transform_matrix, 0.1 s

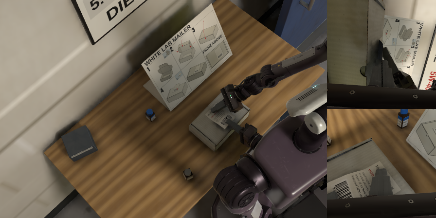R 445 3 888, 21 78 -59, 96 -27 0, 0. L 357 -13 893, 96 21 -16, 16 3 99, 0. Base. Camera -64 447 2488, 37 -15 -92, -55 -83 -9
right matrix: 0.159 0.964 0.214 0.445 0.563 -0.267 0.782 0.003 0.811 -0.003 -0.585 0.888; gripper: 0.000
left matrix: -0.216 0.157 0.964 0.357 0.976 0.030 0.214 -0.013 0.005 0.987 -0.159 0.893; gripper: 0.000
base: 0.000 0.000 0.000

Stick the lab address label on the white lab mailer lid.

right matrix: 0.159 0.963 0.216 0.445 0.566 -0.269 0.779 0.001 0.809 -0.002 -0.588 0.882
left matrix: -0.216 0.157 0.964 0.356 0.976 0.029 0.214 -0.013 0.006 0.987 -0.160 0.893
